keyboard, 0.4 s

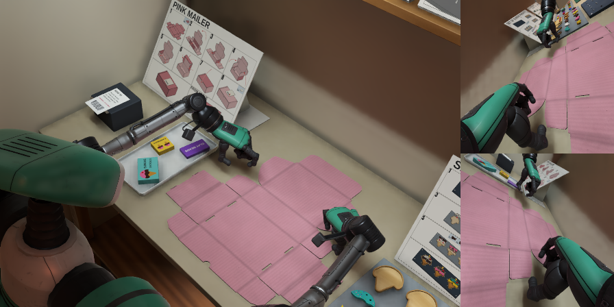R 250 1212 1000, -4 98 17, -21 -17 96, 27, tips 16 17 113, 16 74 110, 6 44 72, -10 40 65, -22 39 59. L 25 1197 1247, 16 99 -6, -94 17 30, 31, tips 15 -15 112, 16 -77 111, 6 -43 73, -10 -40 65, -21 -39 59. Base. Camera 1250, 0 68 73, 100 0 0

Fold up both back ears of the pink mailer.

R> f2 z4 thumb 0 -3 -2 index 0 4 -1 middle 0 0 1 ring 0 0 2 little 0 0 1 L> f12 x2 thumb 0 -1 -3 index 1 1 -4 middle 0 0 2 little -1 0 0
